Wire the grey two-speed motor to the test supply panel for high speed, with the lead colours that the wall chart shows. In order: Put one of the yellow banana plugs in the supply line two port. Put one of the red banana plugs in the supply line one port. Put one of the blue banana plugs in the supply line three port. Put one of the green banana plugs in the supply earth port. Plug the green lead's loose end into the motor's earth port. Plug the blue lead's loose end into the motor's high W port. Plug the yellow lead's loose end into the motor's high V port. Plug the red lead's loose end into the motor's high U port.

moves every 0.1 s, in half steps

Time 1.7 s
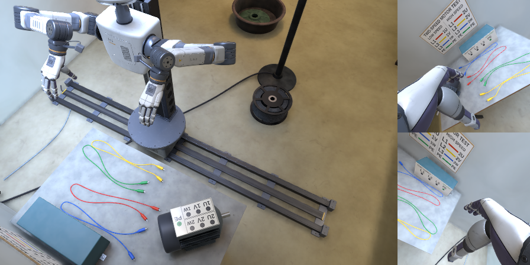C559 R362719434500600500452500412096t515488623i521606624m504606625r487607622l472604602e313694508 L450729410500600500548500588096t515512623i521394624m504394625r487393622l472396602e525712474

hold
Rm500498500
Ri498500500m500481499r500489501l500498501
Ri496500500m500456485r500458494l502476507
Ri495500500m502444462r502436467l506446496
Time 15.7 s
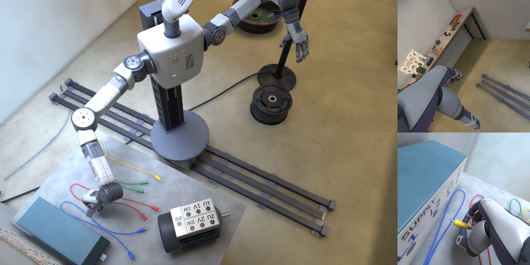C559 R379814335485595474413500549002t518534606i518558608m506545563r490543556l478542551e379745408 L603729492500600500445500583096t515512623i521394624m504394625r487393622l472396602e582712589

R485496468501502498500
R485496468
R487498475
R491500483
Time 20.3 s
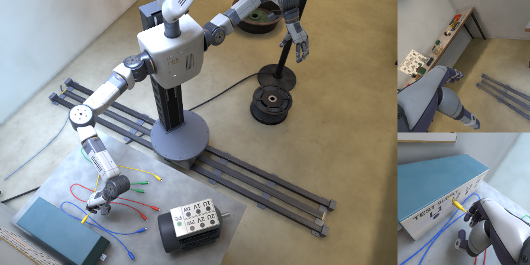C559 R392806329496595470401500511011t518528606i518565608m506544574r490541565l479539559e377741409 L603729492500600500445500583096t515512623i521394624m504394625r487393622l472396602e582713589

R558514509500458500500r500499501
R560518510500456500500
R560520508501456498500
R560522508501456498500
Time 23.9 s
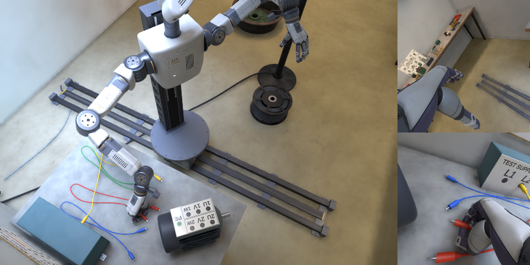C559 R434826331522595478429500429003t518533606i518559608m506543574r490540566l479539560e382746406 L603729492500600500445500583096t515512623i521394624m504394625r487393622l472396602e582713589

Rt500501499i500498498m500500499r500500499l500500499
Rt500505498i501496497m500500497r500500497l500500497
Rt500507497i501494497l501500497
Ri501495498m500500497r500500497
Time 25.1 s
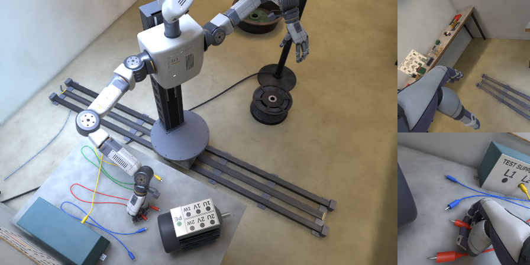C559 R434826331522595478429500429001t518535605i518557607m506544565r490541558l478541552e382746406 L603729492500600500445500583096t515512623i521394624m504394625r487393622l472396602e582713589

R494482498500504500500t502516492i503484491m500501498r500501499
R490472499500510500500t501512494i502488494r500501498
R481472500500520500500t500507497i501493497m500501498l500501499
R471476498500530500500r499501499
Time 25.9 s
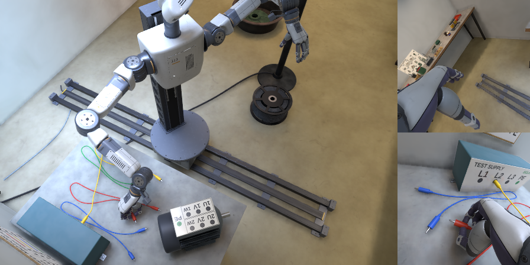C559 R423819329513595472409500459002t518534606i518557608m506545562r490543556l478542551e382745406 L603729492500600500445500583096t515512623i521394624m504394625r487393622l472396602e582713589

R457490495500544500500
R457490495500544500500
R456490495500544500500
R456492495502544501500
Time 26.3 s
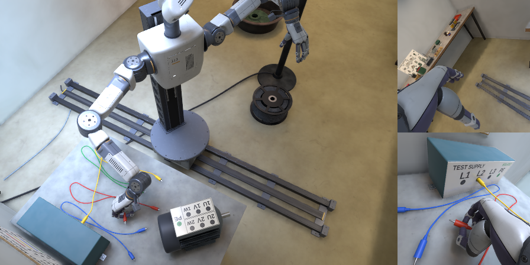C559 R414818329504595469401500488002t518534606i518557608m506545562r490543556l478542551e385745405 L603729492500600500445500583096t515512623i521394624m504394625r487393622l472396602e582713589

R457492495502544501500
R457492495500544500500e525494487
R457492495499544502500e524494491
R458490493499544502500e526500489
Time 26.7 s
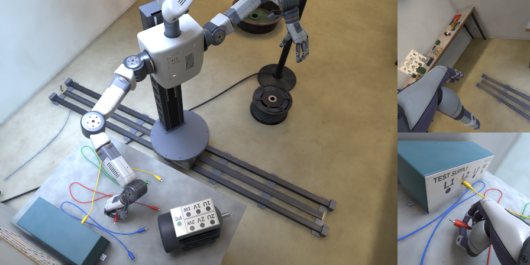C559 R406816328495595469402500517002t518534606i518557608m506545562r490543556l478542551e389745403 L603729492500600500445500583096t515512623i521394624m504394625r487393622l472396602e582712589

R458490493500544500500
R456490493500544500500
R457492491500540500500
R462494486502534501500
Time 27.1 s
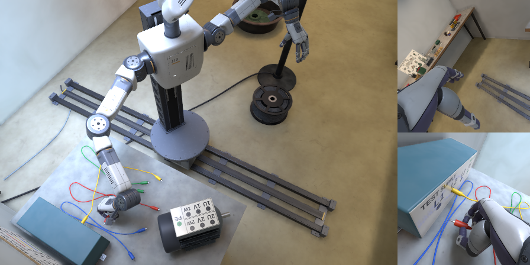C559 R397814326487595472410500544002t518534606i518557608m506545562r490543556l478542551e394746401 L603729492500600500445500583096t515512623i521394624m504394625r487393622l472396602e582713589

R470496482500522500500
R477496478500514500500
R483498480
R490498486
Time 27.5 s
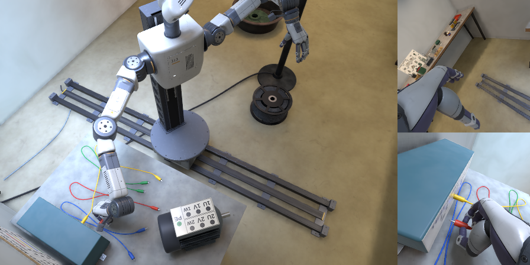C559 R392814323484595474414500552002t518534606i518557608m506545562r490543556l478542551e400748399 L603729492500600500445500583096t515512623i521394624m504394625r487393622l472396602e582713589

R496500493
hold
hold
hold
R499498498
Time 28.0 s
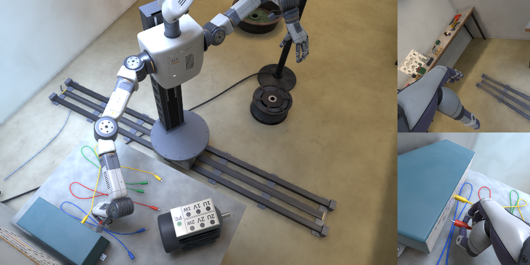C559 R392814322484595474414500551002t518534606i518557608m506545562r490543556l478542551e402748399 L603729492500600500445500583096t515512623i521394624m504394625r487393622l472396602e582713589

R497498495
R496498493500502500500
R496498493
R495498490
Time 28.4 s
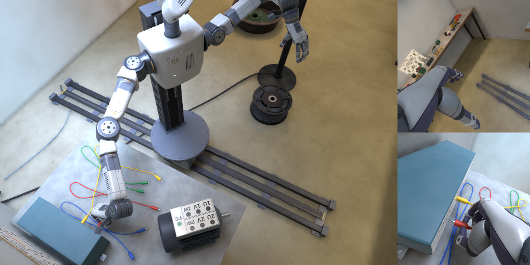C559 R391813321484595474415500552002t518534606i518557608m506545562r490543556l478542551e404749398 L603729492500600500445500583096t515512623i521394624m504394625r487393622l472396602e582713589

R493498489
R493500488
R495500488
R495500490
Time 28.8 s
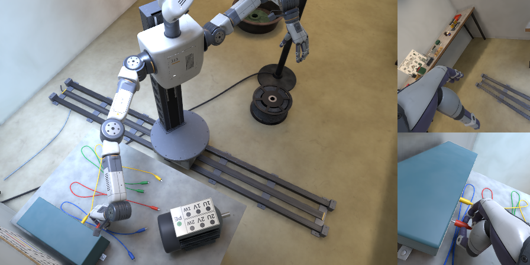C559 R390813319484595474415500552002t517534606i518558608m506545562r490543556l478542551e408750397 L603729492500600500445500583096t515512623i521394624m504394625r487393622l472396602e582713589

R495500490t501509496i502490495
Rt502511495i502489493
R495502494t503512494i503487492
Rt502514493i503486491
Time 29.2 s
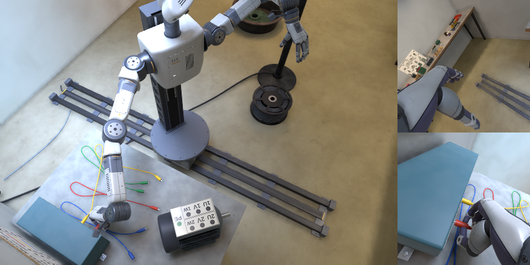C559 R390813318484595474415500552002t517535606i518557608m506545562r490543556l478542551e410751397 L603729492500600500445500583096t515512623i521394624m504394625r487393622l472396602e582713589

Rt503515492i504485491
Rt503516492i504484490
hold
R497500497
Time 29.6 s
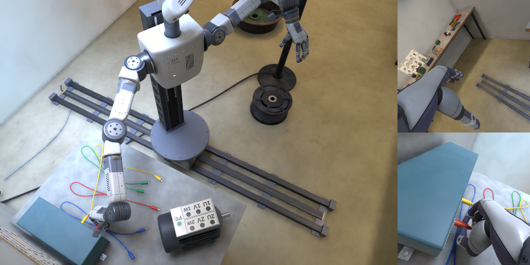C559 R390813318484595474415500552001t517535606i518557607m506545562r490543556l478542551e409751397 L603729492500600500445500583096t515512623i521394624m504394625r487393622l472396602e582713589

R494500494
R493500489
R490502484
R490502484
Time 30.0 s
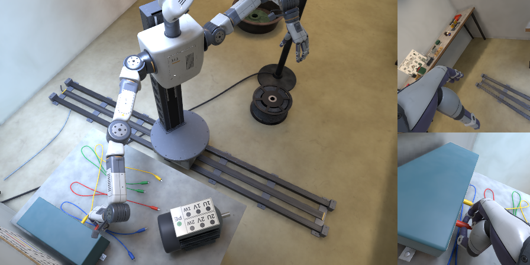C559 R390813317484595474415500552001t516535605i518557607m506545562r490543556l478542551e414752397 L603729493500600500445500583096t515512623i521394624m504394625r487393622l472396602e582713589

hold
hold
hold
hold
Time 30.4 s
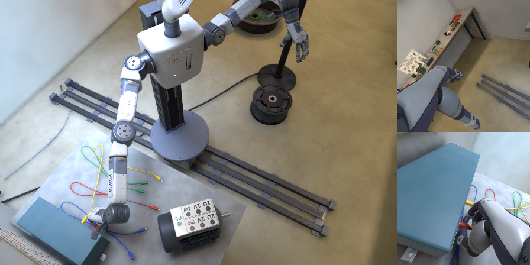C559 R389813316484595474415500553001t516535606i518557608m506545562r490543556l478542551e418754397 L603729493500600500445500583096t515512623i521394624m504394625r487393622l472396602e582713589

hold
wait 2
R495502496
R496502499
Rt502512494i502488493
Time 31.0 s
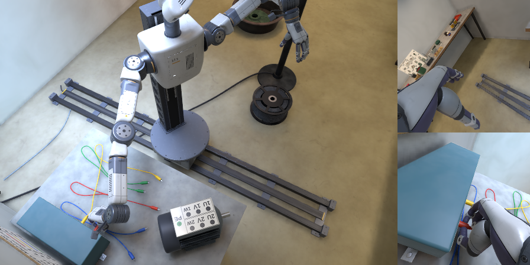C559 R389813316484595474415500552001t517535606i518557608m506545562r490543556l478542551e417754397 L603729493500600500445500583096t515512623i521394624m504394625r487393622l472396602e582713589

Rt500504498i501495498
Rt499499500i499501500
R495500496t499496502i496503500
Rt500495501i499504499
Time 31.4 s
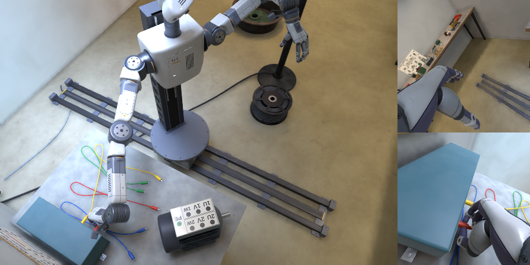C559 R389813316484595474415500552004t516534606i518559608m506545562r490543556l478542551e415753397 L603729493500600500445500583096t515512623i521394624m504394625r487393622l472396602e582713589

Rt501493500i499507499m500499505r500498504l501498504
Rt501494500m500499506r500499504l500499503
Rt501499500i499503501r500498507l501498506
Ri500500501m500500506r500500504l500499503
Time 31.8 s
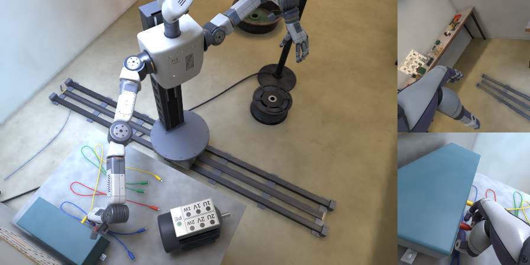C559 R389813316484595474415500552013t517527606i517566607m506544568r490542560l478540554e415753397 L603729492500600500445500583096t515512623i521394624m504394625r487393622l472396602e582713589

Rm500500506r500500504l500500503
R500498500m500499505r500500502l500500502
R503490503r500500502
R506480506500498500500m500500501
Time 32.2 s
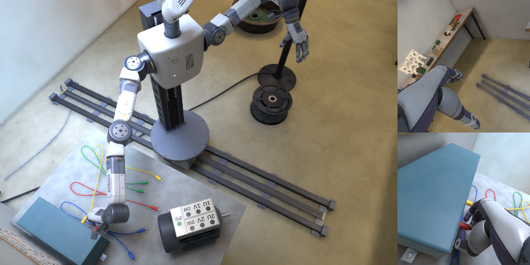C559 R389813316484595474415500552011t517529607i518565608m506543574r490541564l478540558e414752397 L603729492500600500445500583096t515512623i521394624m504394625r487393622l472396602e582713589

R515472507500494500500r500500501l501500501
R527468506500488500500r500499501
R541472502501478498500
R548482500500468500500r500499501l500499501
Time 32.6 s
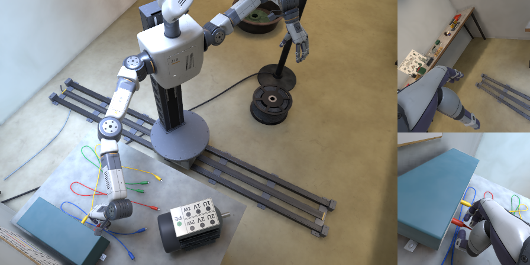C559 R394807317486595473411500546011t517529607i518565608m506544574r490541565l479540559e405746398 L603729492500600500445500583096t515512623i521394624m504394625r487393622l472396602e582713589

R547494498500462500500
R541502496500458500500
R535506496501458498500
R530510497500458500500
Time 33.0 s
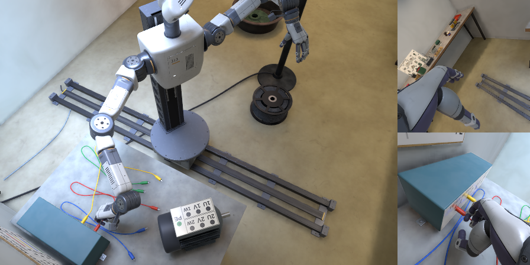C559 R402807316494595470402500520011t517529607i518565608m506544574r490540566l478539560e398743399 L603729492500600500445500583096t515512623i521394624m504394625r487393622l472396602e582713589

R526510497500458500500
R524510497500458500500
R522510496500458500500
R520512498500458500500
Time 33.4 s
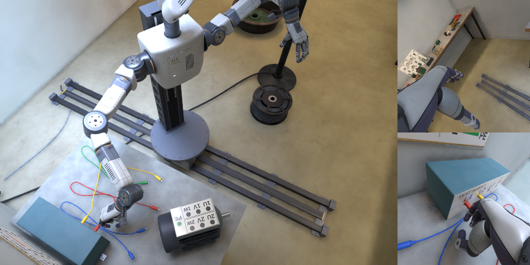C559 R408809316502595469400500493011t517529607i518565608m506544574r490540566l478539560e391742402 L603729492500600500445500583096t515512623i521394624m504394625r487393622l472396602e582713589

R520512498500458500500
R518512497500458500500
R518510497501460498500
R518510497501460498500
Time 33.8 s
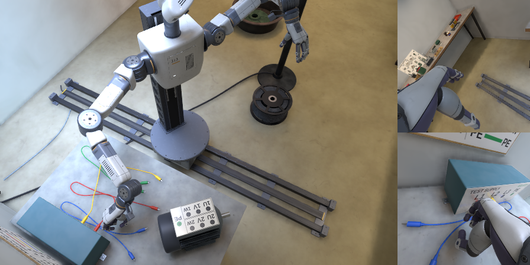C559 R412811315510595471406500465011t517529607i518565608m506544574r490540566l478539560e386743404 L603729492500600500445500583096t515512623i521394624m504394625r487393622l472396602e582713589

R516510496500460500500
R516510496500458500500
R514510496500458500500
R516510496500458500500
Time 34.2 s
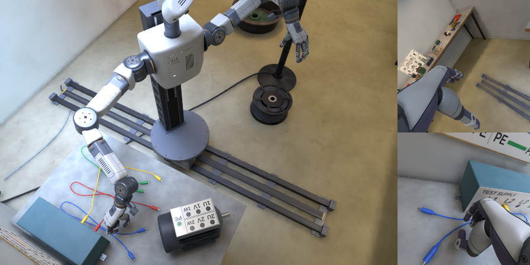C559 R415813315518595476419500441011t517529607i518565608m506544574r490540566l478539560e381743407 L603729492500600500445500583096t515512623i521394624m504394625r487393622l472396602e582713589

R514510496498458499500
R516508496498458499500
R513508498500458500500
R516508496501458498500
